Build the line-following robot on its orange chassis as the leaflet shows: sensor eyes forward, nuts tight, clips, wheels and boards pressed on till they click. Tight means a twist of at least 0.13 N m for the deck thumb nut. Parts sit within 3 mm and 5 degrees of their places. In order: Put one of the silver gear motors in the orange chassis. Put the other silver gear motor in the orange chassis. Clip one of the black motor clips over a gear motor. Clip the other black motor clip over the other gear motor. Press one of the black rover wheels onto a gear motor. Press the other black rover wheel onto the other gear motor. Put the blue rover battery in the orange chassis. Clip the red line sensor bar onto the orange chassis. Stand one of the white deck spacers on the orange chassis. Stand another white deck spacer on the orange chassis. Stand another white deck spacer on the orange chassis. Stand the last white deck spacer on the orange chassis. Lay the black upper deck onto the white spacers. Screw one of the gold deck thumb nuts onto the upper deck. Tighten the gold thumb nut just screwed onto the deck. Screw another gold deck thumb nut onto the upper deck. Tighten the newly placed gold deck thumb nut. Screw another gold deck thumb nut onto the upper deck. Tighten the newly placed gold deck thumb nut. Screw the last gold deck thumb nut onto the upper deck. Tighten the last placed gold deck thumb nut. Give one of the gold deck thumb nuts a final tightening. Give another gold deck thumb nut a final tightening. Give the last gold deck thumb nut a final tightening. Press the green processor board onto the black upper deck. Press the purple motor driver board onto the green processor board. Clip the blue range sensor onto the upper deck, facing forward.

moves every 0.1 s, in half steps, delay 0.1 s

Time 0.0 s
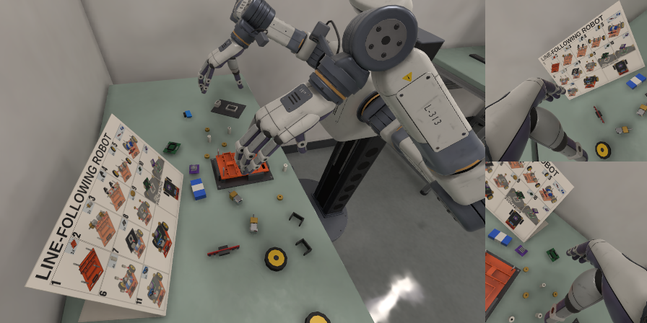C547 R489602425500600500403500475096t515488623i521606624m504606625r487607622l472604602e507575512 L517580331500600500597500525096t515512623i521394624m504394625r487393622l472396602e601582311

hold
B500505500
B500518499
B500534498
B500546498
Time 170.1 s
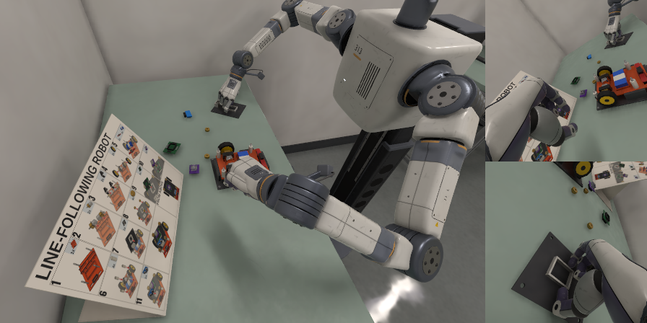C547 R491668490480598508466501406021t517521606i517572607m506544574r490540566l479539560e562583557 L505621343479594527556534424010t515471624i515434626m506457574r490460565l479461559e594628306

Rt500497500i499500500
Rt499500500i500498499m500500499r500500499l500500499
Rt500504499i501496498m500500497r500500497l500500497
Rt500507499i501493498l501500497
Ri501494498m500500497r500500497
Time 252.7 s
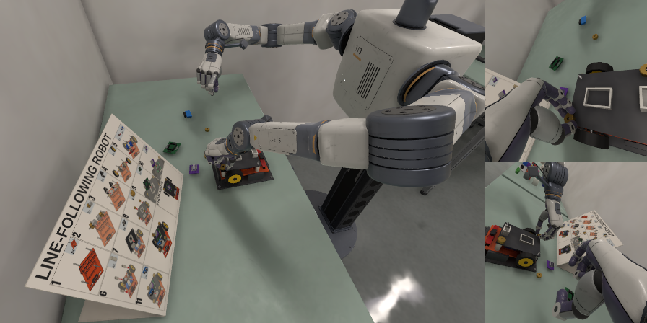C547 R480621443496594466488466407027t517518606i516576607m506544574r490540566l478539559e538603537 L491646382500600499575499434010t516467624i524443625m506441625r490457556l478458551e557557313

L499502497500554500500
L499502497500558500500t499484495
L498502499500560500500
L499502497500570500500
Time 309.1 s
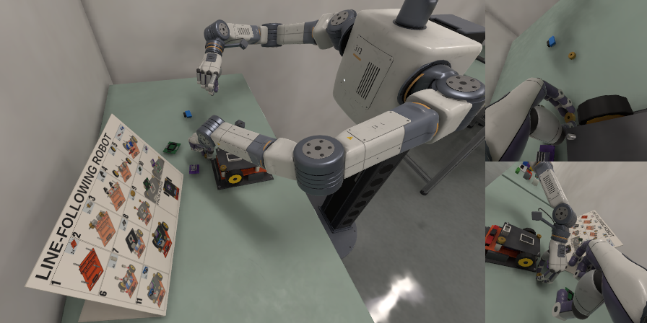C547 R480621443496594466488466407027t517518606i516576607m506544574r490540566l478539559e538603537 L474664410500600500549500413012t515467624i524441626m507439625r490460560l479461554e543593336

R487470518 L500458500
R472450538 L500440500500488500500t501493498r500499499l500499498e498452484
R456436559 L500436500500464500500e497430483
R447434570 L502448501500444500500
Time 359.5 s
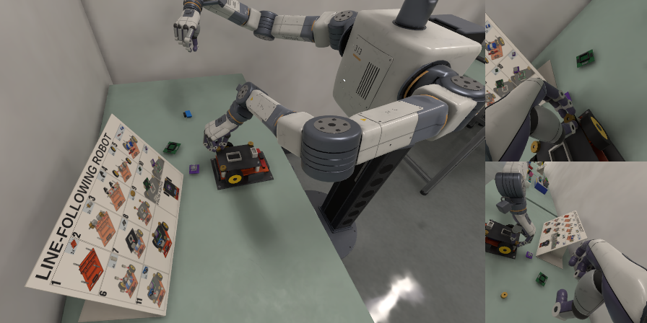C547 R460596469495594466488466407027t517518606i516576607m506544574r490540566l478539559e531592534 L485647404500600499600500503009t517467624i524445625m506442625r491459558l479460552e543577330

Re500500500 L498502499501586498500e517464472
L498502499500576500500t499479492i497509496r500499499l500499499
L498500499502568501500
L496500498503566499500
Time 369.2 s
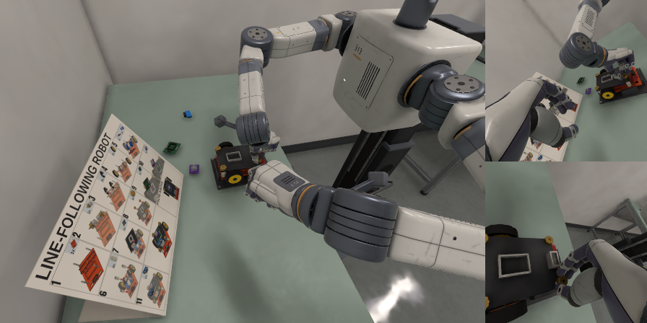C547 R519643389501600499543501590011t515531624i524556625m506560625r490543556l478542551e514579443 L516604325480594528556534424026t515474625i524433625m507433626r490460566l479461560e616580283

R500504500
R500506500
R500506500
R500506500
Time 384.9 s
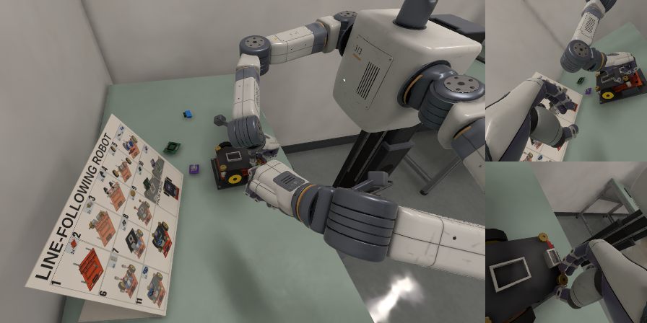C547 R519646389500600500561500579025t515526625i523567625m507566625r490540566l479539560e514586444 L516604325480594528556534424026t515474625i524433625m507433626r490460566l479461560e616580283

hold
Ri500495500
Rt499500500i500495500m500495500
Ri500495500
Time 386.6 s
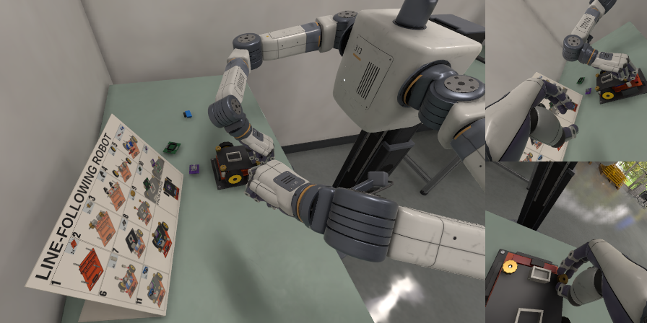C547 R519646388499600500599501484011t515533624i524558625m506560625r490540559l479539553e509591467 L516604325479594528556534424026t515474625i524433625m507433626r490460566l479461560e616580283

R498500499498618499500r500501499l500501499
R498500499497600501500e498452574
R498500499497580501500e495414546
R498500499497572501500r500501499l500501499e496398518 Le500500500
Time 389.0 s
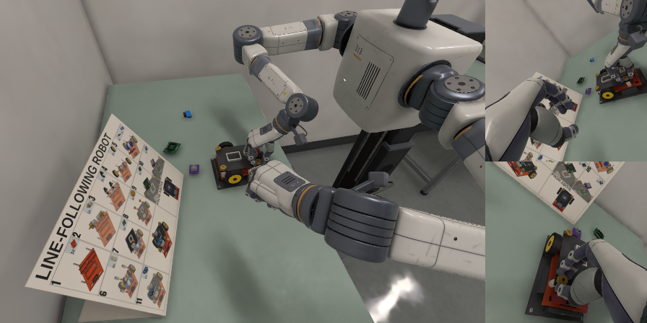C547 R519646388500600500400500497013t515531625i524558625m506559625r489543556l478542551e508585463 L516604325480594528556534424026t515474625i524433625m507433626r490460566l479461560e616580283

Rt500495500i500508500m500506500r500499501l500499501
R500500500t500496499i500507500m500506500
Ri500505500r500498506l501498505
Rt500501500r500499504l501499504
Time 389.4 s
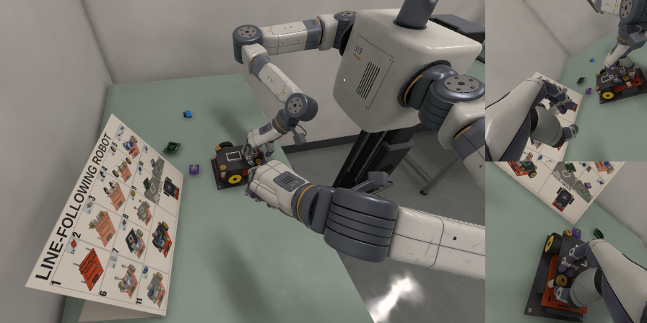C547 R519646388500600500400500497025t515526624i524565625m506566625r490542557l478541552e508585463 L516604325480594528556534424026t515474625i524433625m507433626r490460566l479461560e616580283

Rt500501500r500499507l501498504
Rl501500504
R500500500500482500500r500499504
R500502500500436500500r500500502l501500502e491476555
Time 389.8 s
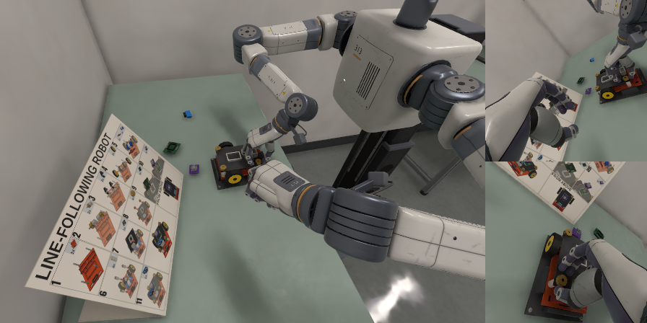C547 R519646388500600500400500495025t515527624i524566625m506567625r490541564l479539558e508585463 L516604325480594528556534424026t515474625i524433625m507433626r490460566l479461560e616580283

R500502500500396500500l500500501
R501500503501378498500r500500501e493460609
R503498503499378497500e501456597
R502498501498386499500
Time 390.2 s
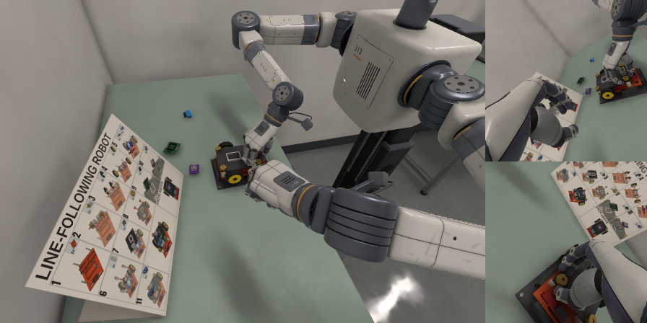C547 R519647388500600501427501431025t515527624i524566625m506567625r490540566l478539559e507579478 L516604325480594528556534424026t515474625i524433625m507433626r490460566l479461560e616580283

R503500499498396499500e505438542
R501500498498412499500e506426507
R499496497496432498500
R498496499498444499500
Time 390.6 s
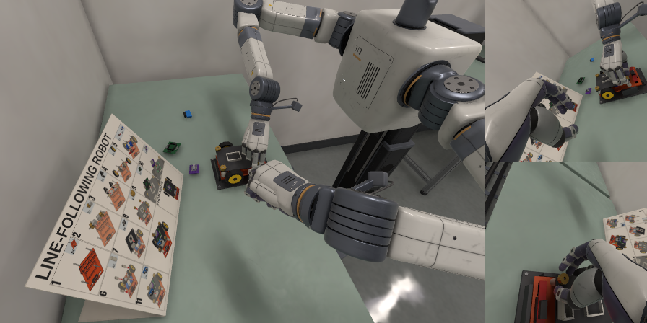C547 R520647388499600501488501401025t516527624i524566625m506567625r490540566l478539559e508567487 L516603325480594528556534424026t515474625i524433625m507433626r490460566l479461560e616580283

R496500500498450499500e500504496
R494500499499448497500e495556511
R498502499499438497500t498498501e493606521
R501500503499426497500e499628506
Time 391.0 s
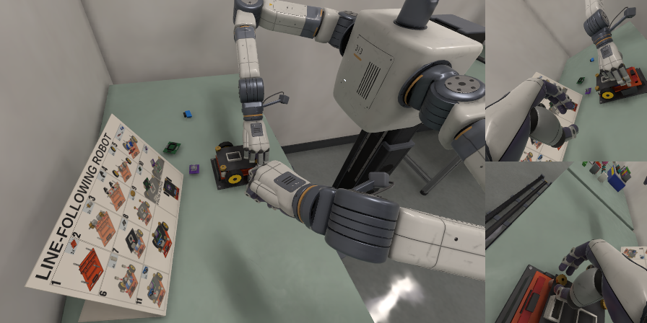C547 R519646388500600500525501403023t516529624i524566625m506567625r490540566l478539559e508566486 L516604325480594528556534425026t515474625i524433625m507433626r490460566l479461560e616580283

R501502503500420500500t498498501e504618482
R499502502500406500500t499497500
R500502500500390500500t499497500
R501500498501378498500
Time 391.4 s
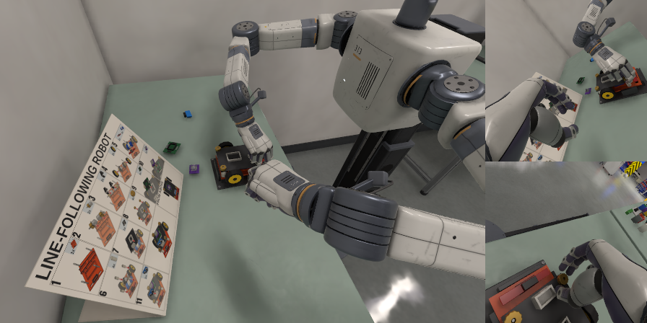C547 R519646389499600500576500435025t514527624i524566625m506567625r490540566l478539559e508588483 L516604325480594528556534424026t515474625i524433625m507433626r490460566l479461560e616580283

R501500498501372498500t501500500
R501498498500374500500t501501500e512478379
R500498500501374503500
R500498500501376503500
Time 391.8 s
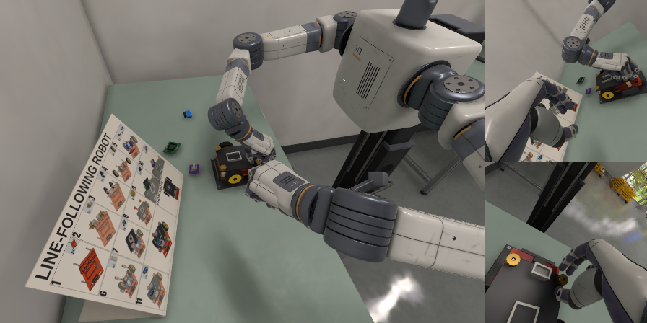C547 R519646388501600499598500520026t514526624i524566625m506567625r490540566l478539559e509589461 L516604325480594528556534424026t515474625i524433625m507433626r490460566l479461560e616580283

R500500500502380501500
R498500499502416501500
R498500499503462503500
hold
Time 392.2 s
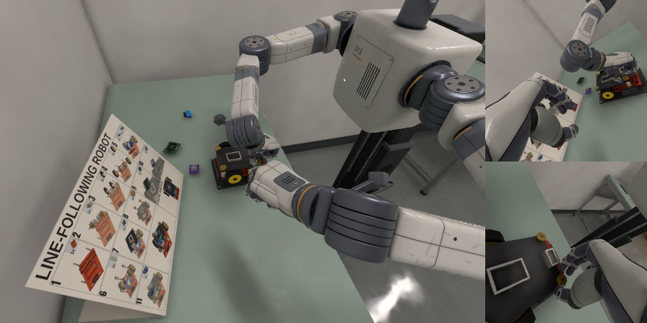C547 R520646388501600500562499578025t515527624i524566625m506567625r490540566l478539559e514586445 L516604325480594528556534424026t515474625i524433625m507433626r490460566l479461560e616580283

hold
hold
R498500499500500500500t500505500i500496500m500496500
hold
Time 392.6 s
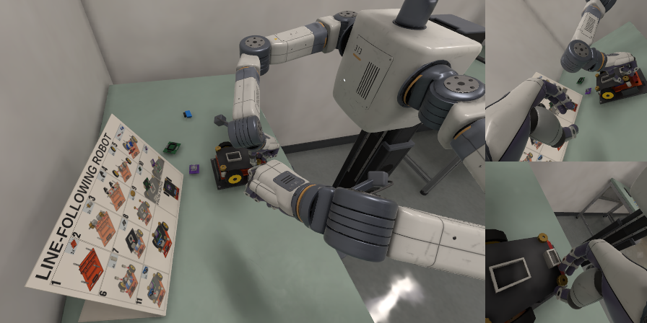C547 R519646389500600500562500579025t515527624i524566625m506567625r490540566l478539559e514586444 L516604325480594528556534424026t515474625i524433625m507433626r490460566l479461560e616580283

R500500500t500505500i500496500m500496500
Rt500505500i500496500m500496500
Rt501500500i500496500m500496500
Ri500496500m500496500
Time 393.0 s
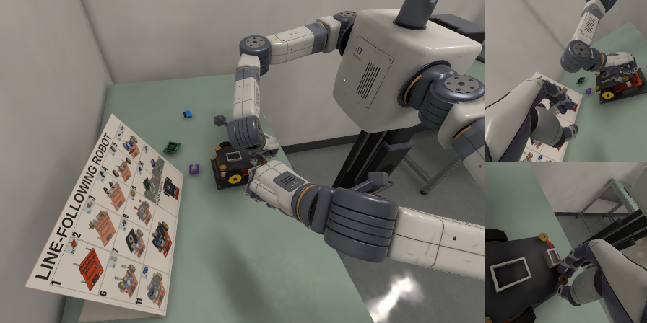C547 R519646388500600500562500579015t515531625i524561625m506561625r490540566l478539559e514586444 L516604325480594528556534424026t515474625i524433625m507433626r490460566l479461560e616580283

Rt500499499i500495500m500501500
Ri500495500m500501500
Rt500503500i499500500m500499500
Rt501509498i499498499m500495499r500500499l500500499
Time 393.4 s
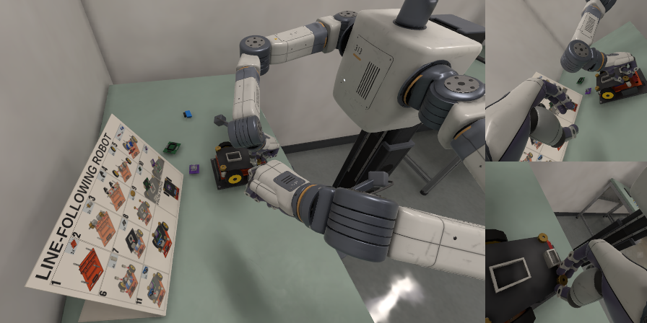C547 R519646389500600500561500579015t515529624i524557626m506561625r490540566l478539559e514586444 L516604325480594528556534424026t515474625i524433625m507433626r490460566l479461560e616580283

Rt501510497i499497498r500500497l501500497
Rt501510497i499496498m500496498
R500500500500518500500t500510497i499495498m500495497r500500497l501501497
R501500498499564502500t501512497i499494498m499494497r500500497l501501498e489510530
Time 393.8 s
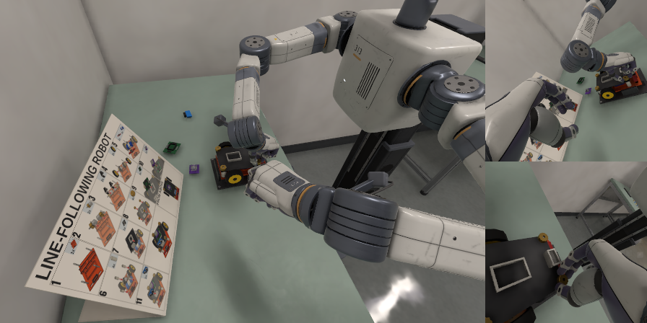C547 R519646389500600500562500578012t516532624i524558625m507560625r490540563l479539557e514586444 L516604325480594528556534424026t515474625i524433625m507433626r490460566l479461560e616580283

R500502500499604502500l501501498e480512565
R500500500498622499500r500500497l500500498
R500500500498624499500t501513496m500493497l500500498e478518604
R500500500498624499500t502514496i498493498m500492497r500501497l500500498
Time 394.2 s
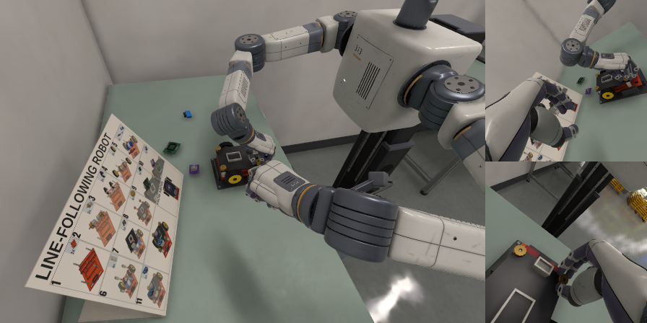C547 R519646388500600500598500517011t515533624i524557625m506560625r490540560l479540554e511589456 L516604325480594528556534424026t515474625i524433625m507433626r490460566l479461560e616580283

R500500500500626500500t502516495i498492497m500491496r500501497l500501498e489506618
R498502499500628500500
R498502499497616501500t502515495r500501498l500501499e499482600
R498500499497598501500l500501499e498452574
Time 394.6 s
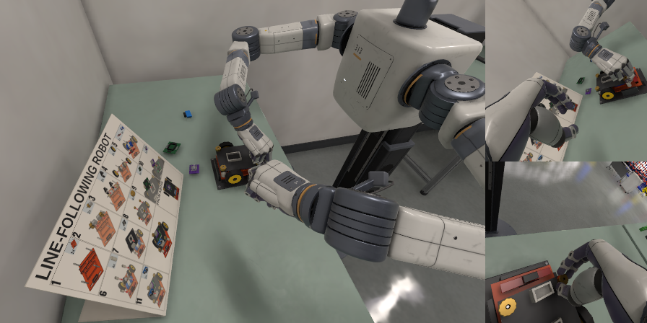C547 R519646388500600501575501434011t515533624i524557625m506560625r490541557l478541552e508590478 L516603325479594528556534424026t515474625i524433625m507433626r490460566l479461560e616580283

R498500499497582501500e496414544
R496502498499574502500r500501499e497396516
R497500501499568502500t502513496i498494498m500493497
R497500501500560500500t502515495i498493497m500492497e503422493
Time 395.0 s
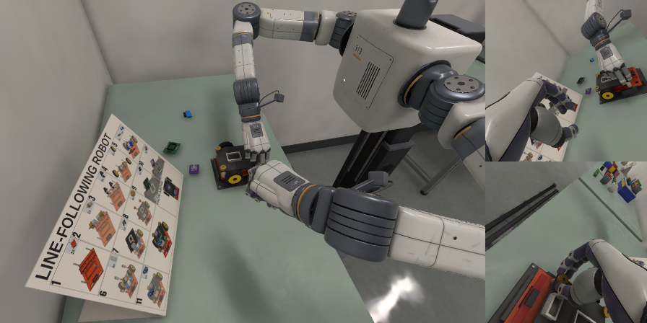C547 R519646388500600501526501403011t515533624i524557625m506560625r490542556l478542551e507575488 L516604325480594528556534424026t515474625i524433625m507433626r490460566l479461560e616580283

R497502503500556500500i498492497
R497502501500556500500t502510497i499494498m499494498
R497502501500564500500t501512497m499493497
R497502501500578500500t502514496i498493498m499492497
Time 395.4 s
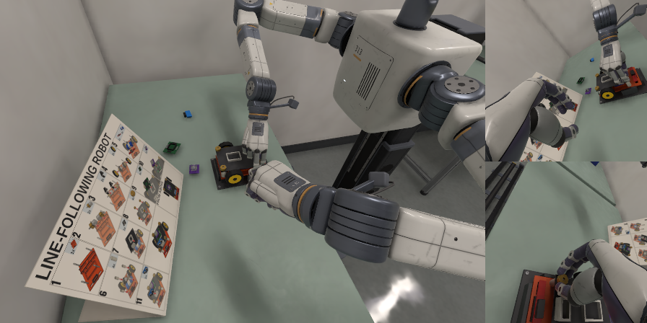C547 R519646388500600500486500401011t515533624i524557625m506560625r490543556l478542551e508565487 L516604325479594528556534424026t515474625i524433625m507433626r490460566l479461560e616580283

R496500500499588502500t502515495i498492497m500491496
R496502498499600502500e494548449 Le500498500
R496502498502614501500i498491496m500492497
R496500500502624501500i498491497m500493497e501542400
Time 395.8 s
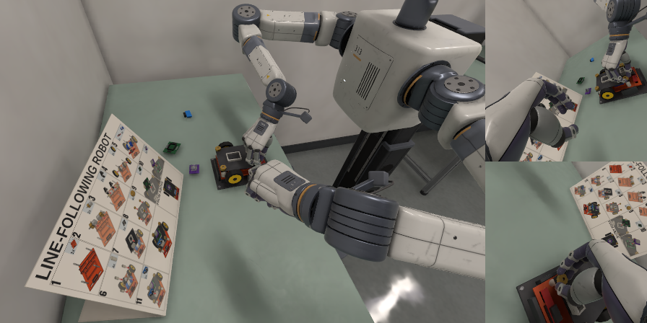C547 R519646388500600500428500430010t516533624i524557625m506558625r490543556l478542551e507576483 L516604325480594528556534424026t515474625i524433625m507433626r490460566l479461560e616580283

R497500501502624501500e510542389
R499500502501590503500
R499500502502542501500
hold
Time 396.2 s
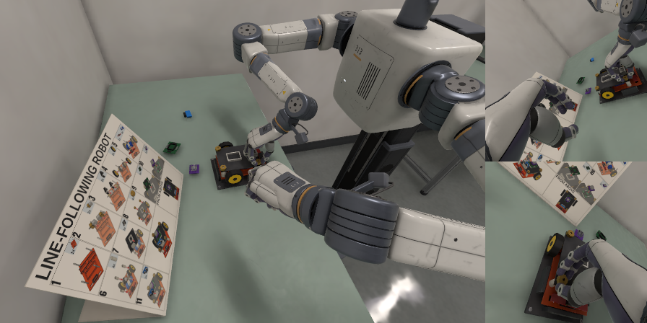C547 R519646388500600499400500495010t515532624i524556625m506558625r490543556l478542551e508584464 L516604324480594528556534424026t515474625i524433625m507433626r490460566l479461560e616580283

hold
hold
Rt501511497i498495498m500496498
Rt500503500i500499500m500499500
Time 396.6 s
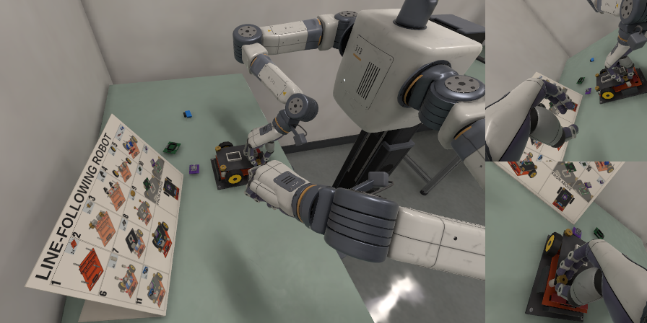C547 R519646388500600500400500497010t515532624i524556625m506558625r490543556l478542551e508584463 L516604325480594528556534424026t515474625i524433625m507433626r490460566l479461560e616580283

Rt500498500i500502500m500502500
R499500502500500500500t500497500i500504500m500504500
Rt500495500i500508500m500507500r500500501l500500501
Rt500495499i500509500r500500503l500498504
Rt500497500i500506500m500504500r500499504l500499503
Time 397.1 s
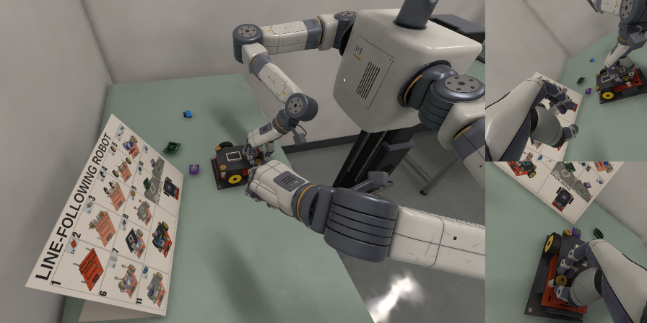C547 R519646388500600500400500497019t515528625i524561625m506562625r490543556l478542551e508584463 L516604325480594528556534424026t515474625i524433625m507433626r490460566l479461560e616580283

Rt500501500r500498507l501498505
Rm500501500r500499504l500500503
Rr499501504l500500503
R500500500500484500500r500500502l500500502
